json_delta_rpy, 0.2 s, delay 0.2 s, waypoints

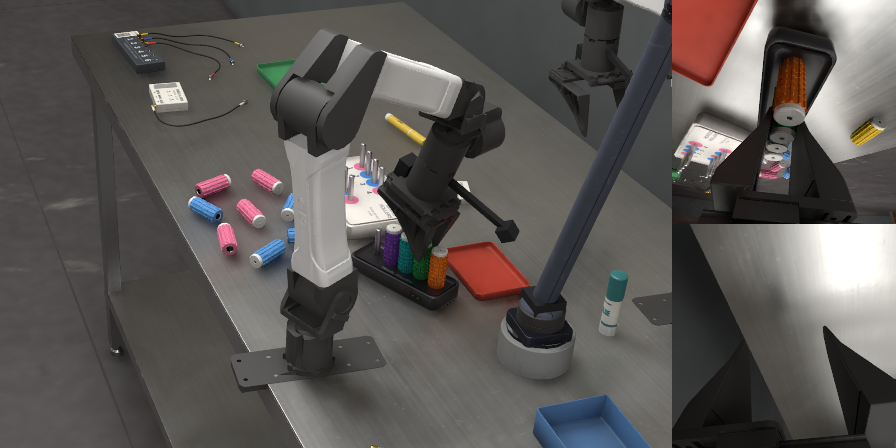R 398 -299 127, -2 -3 -100, -6 100 -3, 75. L 184 95 68, 29 17 -94, -52 85 -1, 24. Camera -1070 644 923, 81 -27 -51, -28 -96 5

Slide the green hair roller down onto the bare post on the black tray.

{"right": {"position": {"x": 0.0, "y": 0.1, "z": 0.0}}, "left": {"position": {"x": -0.1, "y": 2.1, "z": -4.2}, "rotation": {"roll": 0.3, "pitch": -0.2, "yaw": 0.0}, "grip": 0.65}}
